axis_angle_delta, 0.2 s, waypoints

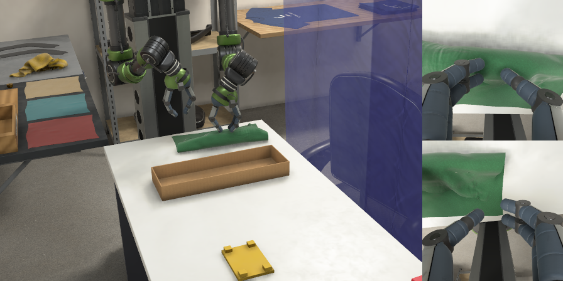R 385 -116 914, 0 0 -100, -14 -99 0, 22, tips 0 -20 145, 12 19 147, -12 19 147. L 468 18 851, 0 0 -100, -18 -98 0, 21, tips 0 19 145, 12 -19 146, -12 -19 146. Base. Camera 2054 -730 1604, -83 36 -42, 42 91 -5

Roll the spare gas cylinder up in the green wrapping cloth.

right position: 0.0 0.1 0.1; rotation: -0.07 -0.57 0.82 0.7; gripper: 2.1; thumb: 0.0 0.1 0.1; index: 0.0 0.0 0.0; middle: 0.0 0.0 0.0
left position: 2.9 -0.4 -0.2; rotation: 0.85 -0.36 0.40 0.2; gripper: 2.2; thumb: 0.0 0.1 0.1; index: 0.0 -0.1 0.0; middle: 0.0 0.0 0.0
base: 0.0 0.0 -0.1
